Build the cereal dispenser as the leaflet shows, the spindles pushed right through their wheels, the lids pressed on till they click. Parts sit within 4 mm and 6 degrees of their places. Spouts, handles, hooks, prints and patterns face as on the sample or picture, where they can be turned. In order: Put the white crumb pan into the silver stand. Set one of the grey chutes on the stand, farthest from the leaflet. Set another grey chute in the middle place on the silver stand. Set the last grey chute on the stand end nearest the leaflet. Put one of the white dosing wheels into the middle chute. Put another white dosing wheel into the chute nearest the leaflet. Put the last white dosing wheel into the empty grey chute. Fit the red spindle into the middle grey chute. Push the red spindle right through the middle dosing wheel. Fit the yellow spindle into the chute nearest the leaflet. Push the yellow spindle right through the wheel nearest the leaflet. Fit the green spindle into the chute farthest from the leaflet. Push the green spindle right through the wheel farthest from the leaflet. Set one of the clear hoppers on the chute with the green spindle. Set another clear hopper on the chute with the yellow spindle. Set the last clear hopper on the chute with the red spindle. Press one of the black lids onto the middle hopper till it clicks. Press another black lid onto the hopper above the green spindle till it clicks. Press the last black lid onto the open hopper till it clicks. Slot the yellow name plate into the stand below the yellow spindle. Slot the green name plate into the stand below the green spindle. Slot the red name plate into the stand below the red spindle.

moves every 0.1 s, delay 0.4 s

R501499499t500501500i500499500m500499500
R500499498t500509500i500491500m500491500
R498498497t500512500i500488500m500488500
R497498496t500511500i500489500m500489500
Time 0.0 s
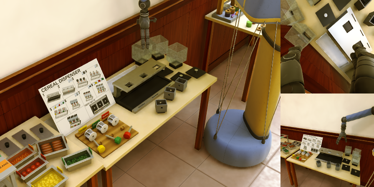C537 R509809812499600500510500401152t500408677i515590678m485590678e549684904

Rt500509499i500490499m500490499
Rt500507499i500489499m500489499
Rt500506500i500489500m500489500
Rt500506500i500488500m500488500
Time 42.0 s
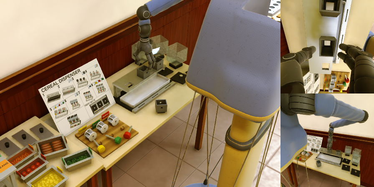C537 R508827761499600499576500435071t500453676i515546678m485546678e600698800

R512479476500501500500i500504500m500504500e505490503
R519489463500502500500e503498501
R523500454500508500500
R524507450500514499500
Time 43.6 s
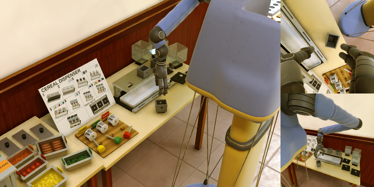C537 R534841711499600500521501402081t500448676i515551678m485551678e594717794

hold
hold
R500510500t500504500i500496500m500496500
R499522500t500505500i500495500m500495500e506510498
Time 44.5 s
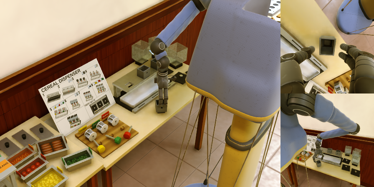C537 R536856707500600500509500400076t500450676i515549678m485548678e595730789

Rt500505500i500495500m500495500
Rt500505500i500495500m500495500
Rt500505500i500494500m500495500
Rt500501500i500499500m500499500
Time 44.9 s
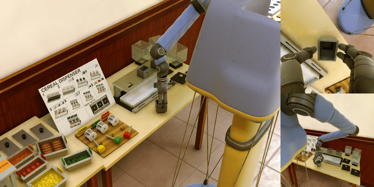C537 R536864708500600500509500400066t500455676i515544678m485544678e595734787

Rt500507499i500494499m500495499
Rt500515496i500489497m500489497
Rt500521494i500484496m500484496
R500497499
R500490499500499500500t500520495i500484497m500484497
R499480499500497500500
R495467501500492500500
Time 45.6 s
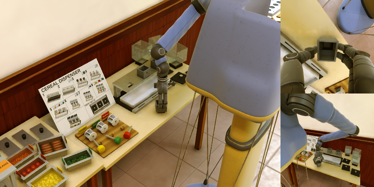C537 R536864708499600500509500400054t500462676i515538678m485538678e596734787

R489457505500487500500
R481455509500484500500e488466510
R475459512500482499500e484466508
R470465514500481499500e484470505
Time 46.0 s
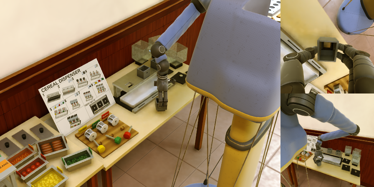C537 R536859708499600500512500401053t500462676i515537678m485537678e596732788

R467469517500481500500e486471504
R466474517500482500500
R463476518500481500500
R461478519501481500500
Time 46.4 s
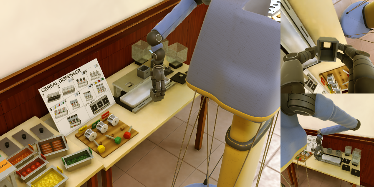C537 R527841712499600499536500407053t500462676i515537678m485537678e591720792

R459479521501482501500
R457480522500485501500
R456482523500489500500e481483495
R458487521501494500500e481487494
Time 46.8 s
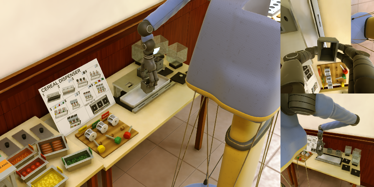C537 R514832719500600499557499418053t500462676i515537678m485537678e584709793

R462492518e482492493
R476502511e488500494
R487509506500500501500
R496509501
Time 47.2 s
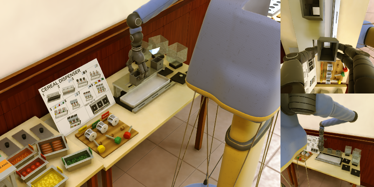C537 R494824730500600499575499433053t500462676i515537678m485537678e576701791

R500504500
R501501498
hold
R500500498
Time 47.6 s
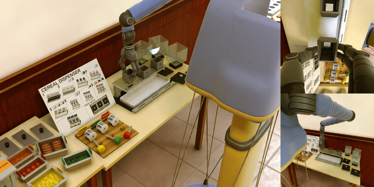C537 R485826734500600499575499434053t500462676i515537678m485537678e570700788

hold
hold
hold
R501500498
